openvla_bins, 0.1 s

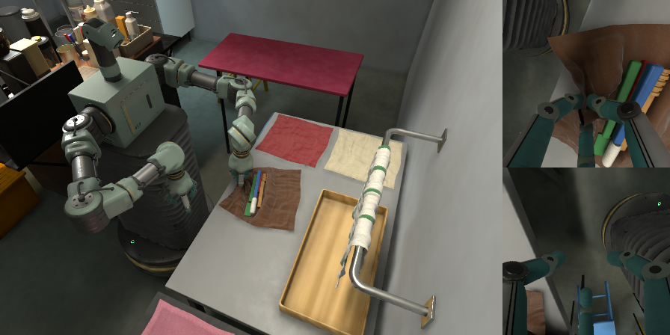R -241 124 1178, 4 68 73, -43 -65 63, 59, tips 0 -38 147, 33 19 147, -33 19 147. L -41 48 1256, -4 67 74, 84 -37 38, 2, tips 0 8 147, 6 -4 147, -10 -5 147. Base. Camera 1769, -4 -68 -73

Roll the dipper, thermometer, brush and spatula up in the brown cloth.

128 128 128 128 128 128 107 128 128 128 128 128 128 128 128 128 125 129 131 127 132 126 0 128 128 128 128 128 128 128 128 128 128 128 128
